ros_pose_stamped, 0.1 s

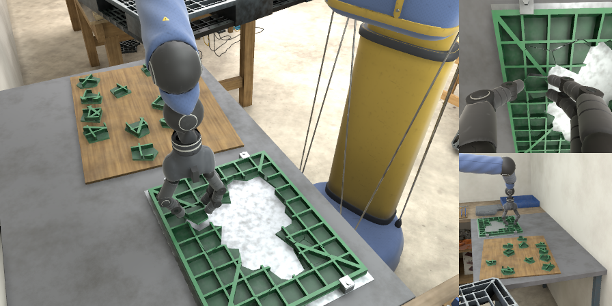R 816 -57 55, -1 1 -100, -90 43 1, 43, tips 0 -33 176, 15 32 178, -15 32 178. Base. Camera 1216 430 754, -55 -52 -65, -68 73 0
pose: {position: {x: 0.8157, y: -0.0571, z: 0.0554}, orientation: {x: 0.535, y: -0.845, z: -0.007, w: 0.001}}
gripper: {position: 0.0430}
thumb: {thumb_x: 0.0000, thumb_y: -0.0334, thumb_z: 0.1763}
index: {index_x: 0.0152, index_y: 0.0322, index_z: 0.1775}
middle: {middle_x: -0.0152, middle_y: 0.0321, middle_z: 0.1779}
base: {forward: 0.0000, left: 0.0000, turn_left: 0.000}

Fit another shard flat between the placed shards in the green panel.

pose: {position: {x: 0.8145, y: -0.0573, z: 0.0517}, orientation: {x: 0.535, y: -0.845, z: -0.007, w: 0.005}}
gripper: {position: 0.0281}
thumb: {thumb_x: 0.0000, thumb_y: -0.0238, thumb_z: 0.1741}
index: {index_x: 0.0152, index_y: 0.0252, index_z: 0.1760}
middle: {middle_x: -0.0152, middle_y: 0.0250, middle_z: 0.1765}
